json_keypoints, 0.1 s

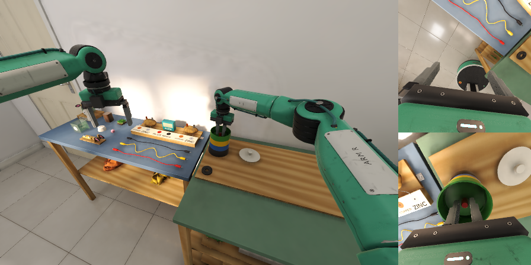R 788 -184 136, 1 0 -100, -58 -82 0, 23. L 632 262 315, 0 0 -100, 0 -100 0, 110. Base. Camera 145 -8 586, 82 -8 -56, -9 -100 0
{"right": {"points": [786.6, -184.0, 256.4, 800.1, -166.8, 136.5, 775.5, -201.7, 136.3]}, "left": {"points": [632.2, 261.9, 434.7, 632.1, 196.9, 314.8, 631.9, 326.9, 314.7]}, "base": [0.0, 0.0, 0.000]}

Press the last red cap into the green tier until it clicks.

{"right": {"points": [786.1, -183.3, 269.4, 799.6, -166.1, 149.5, 775.0, -201.0, 149.3]}, "left": {"points": [632.3, 261.9, 434.6, 632.2, 196.8, 314.7, 632.0, 326.8, 314.5]}, "base": [-0.1, 0.1, 0.000]}
